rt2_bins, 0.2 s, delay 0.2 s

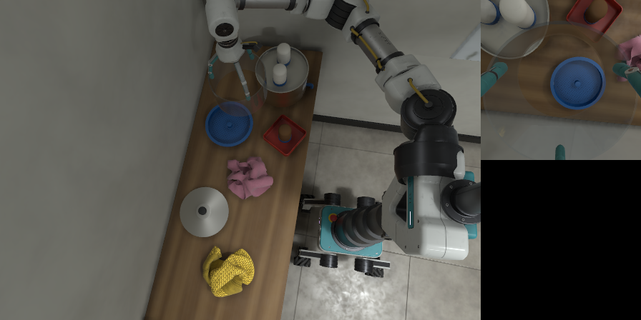R 531 -409 305, 1 0 -100, 46 89 0, 162, tips 0 -89 202, 75 43 202, -75 42 202. Base. Camera 325 131 1276, 15 -25 -96, -98 -13 -12

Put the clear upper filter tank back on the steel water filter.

0 101 101 131 128 127 114 0 128 127 127 131 129 126 126 130 126 128 128 128
